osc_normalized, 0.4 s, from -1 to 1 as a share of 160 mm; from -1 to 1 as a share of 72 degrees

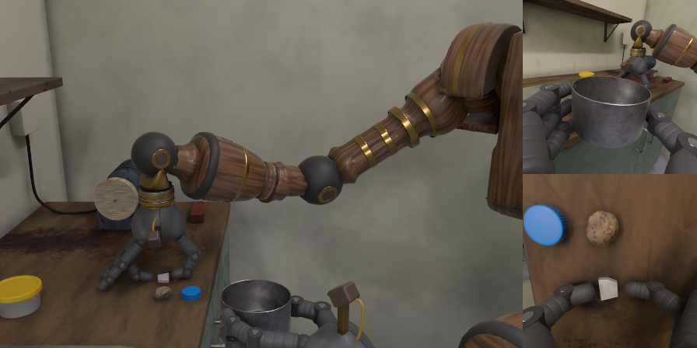R 617 -523 780, 0 0 -100, 83 -56 0, 31, tips 0 -25 129, 23 103 129, 0 24 130, -23 101 131. L 699 -182 888, 7 -100 3, -100 -7 0, 78, tips 0 47 145, 23 -47 146, 0 -48 146, -23 -39 146. Camera 1079 216 1228, -67 -69 -28, -72 69 -1

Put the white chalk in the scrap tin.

[0.000, 0.000, 0.000, 0.000, 0.000, 0.000, 0.68, 0.000, 0.031, -0.002, 0.000, 0.000, 0.000, 0.000, -0.039, -0.002, 0.000, 0.000, 0.000, 0.000, 0.000, 0.000, 0.000, 0.000, 0.000, 0.01, 0.000, 0.000, 0.000, 0.000, 0.000, 0.000, 0.000, 0.000, 0.000, 0.000, 0.000, 0.000]
